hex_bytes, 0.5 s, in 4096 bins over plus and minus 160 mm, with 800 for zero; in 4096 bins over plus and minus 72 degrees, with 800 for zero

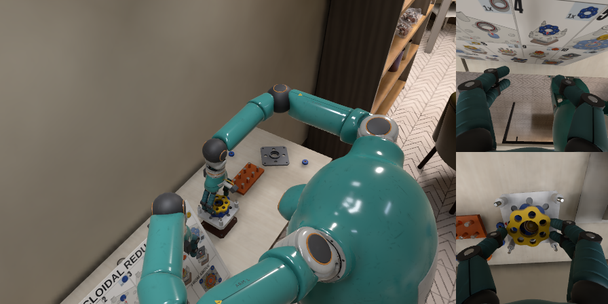R -57 962 777, -1 100 -1, -58 -1 -81, 69, tips 0 -49 145, 12 37 147, -12 37 147. L -139 863 490, 1 100 -1, 58 0 82, 73, tips 0 46 146, 12 -44 147, -12 -45 147. Base. Camera 1082, -2 69 73, 100 2 0

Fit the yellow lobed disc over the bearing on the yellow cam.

7F484881D7DB8057D991C8008008008008008008008008008008008008008008006BB800800800800800800800800800800800800
